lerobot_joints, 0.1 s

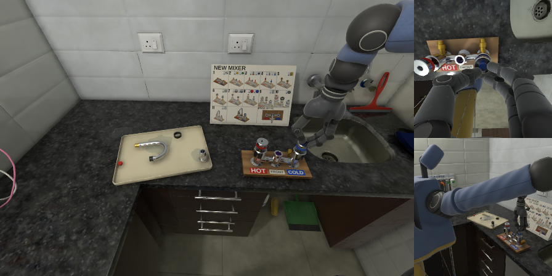R joints 143 63 -139 130 -76 16 -105, 552 -420 167, 1 1 -100, -27 -96 -1, 6, tips 0 -14 175, 15 18 178, -15 12 177. Torso joints 660. Base. Head -6 44. Camera 136 -16 619, 72 -7 -70, -10 -99 0
{"j1.pos": 143.3, "j2.pos": 63.2, "j3.pos": -139.1, "j4.pos": 130.3, "j5.pos": -76.3, "j6.pos": 16.2, "j7.pos": -105.2, "grip.pos": 4, "thumb_x.pos": 0.0, "thumb_y.pos": -13.6, "thumb_z.pos": 174.8, "index_x.pos": 15.2, "index_y.pos": 17.5, "index_z.pos": 178.2, "middle_x.pos": -15.2, "middle_y.pos": 12.2, "middle_z.pos": 177.1, "t1.pos": 659.6, "forward.pos": 0.0, "left.pos": 0.0, "turn_left.pos": 0.0, "pan.pos": -5.9, "tilt.pos": 43.9}

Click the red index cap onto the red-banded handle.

{"j1.pos": 143.2, "j2.pos": 63.2, "j3.pos": -139.1, "j4.pos": 130.3, "j5.pos": -76.3, "j6.pos": 16.2, "j7.pos": -105.2, "grip.pos": 10, "thumb_x.pos": 0.0, "thumb_y.pos": -19.6, "thumb_z.pos": 176.8, "index_x.pos": 15.2, "index_y.pos": 18.5, "index_z.pos": 177.9, "middle_x.pos": -15.2, "middle_y.pos": 18.2, "middle_z.pos": 178.2, "t1.pos": 659.6, "forward.pos": 0.0, "left.pos": 0.0, "turn_left.pos": 0.0, "pan.pos": -5.7, "tilt.pos": 43.9}
